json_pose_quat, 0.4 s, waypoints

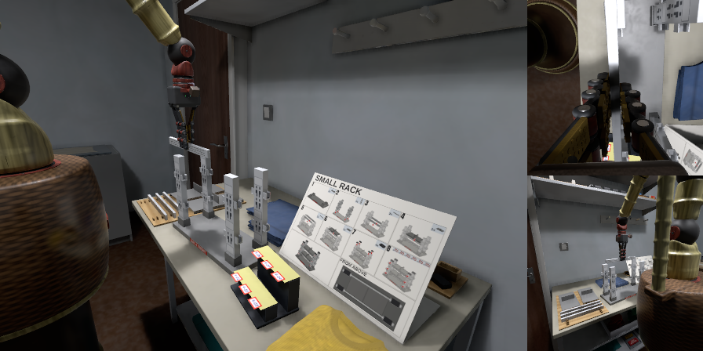R 466 33 359, -1 1 -100, 100 9 0, 9. Base. Camera 162 -830 514, 56 78 -29, 81 -58 1
{"arm": {"position": [0.466, 0.033, 0.359], "rotation": [0.007, -0.674, -0.738, -0.003], "gripper": 0.009}, "base": [0.000, 0.000, 0.000]}

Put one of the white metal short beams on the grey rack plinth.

{"arm": {"position": [0.536, -0.027, 0.341], "rotation": [0.000, -0.667, -0.745, 0.001], "gripper": 0.000}}
